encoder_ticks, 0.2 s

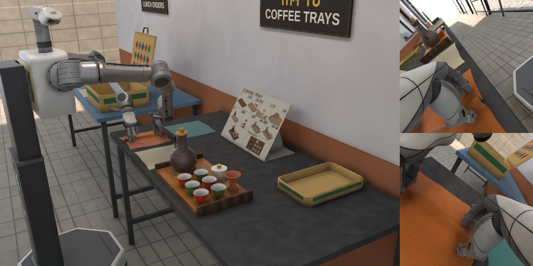R joints 83 27 -124 79 2 11 82, 604 48 22, 1 2 -100, 12 99 2, 40, tips 14 23 134, 26 79 136, 7 78 136, -11 43 72. L joints 69 49 -108 101 -65 19 118, 438 66 21, 0 -3 -100, 12 99 -3, 39, tips 14 -23 134, 26 -78 136, 7 -79 135, -11 -43 72. Torso joints 783. Base. Camera -314 -1899 828, 49 80 -36, 84 -54 -4
2996,2357,637,2946,2067,2169,2981,40,14,23,134,26,79,136,7,78,136,-11,43,72,2828,2611,823,3198,1314,2261,3387,39,14,-23,134,26,-78,136,7,-79,135,-11,-43,72,783,0,0,2048

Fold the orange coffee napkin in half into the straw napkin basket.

2994,2356,637,2943,2068,2170,2980,40,14,22,134,26,78,136,6,78,135,-11,44,71,2826,2610,824,3196,1315,2262,3385,39,14,-24,134,26,-78,136,7,-79,135,-11,-44,71,783,0,0,2048
